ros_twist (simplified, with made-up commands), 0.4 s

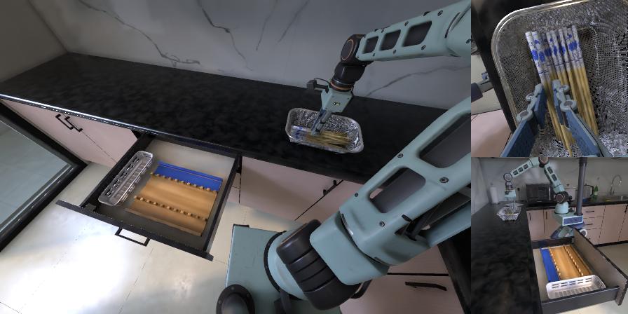R 493 -110 901, -1 0 -100, 99 -11 -1, 13. Base. Camera -8 145 1349, 58 8 -81, 14 -99 0

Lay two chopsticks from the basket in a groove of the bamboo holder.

twist: {linear: {x: 0.074, y: -0.074, z: 0.104}, angular: {x: 0.00, y: 0.00, z: 0.00}}
gripper: {position: 0.000}
cmd_vel: {linear: {x: 0.000, y: 0.000}, angular: {z: 0.000}}
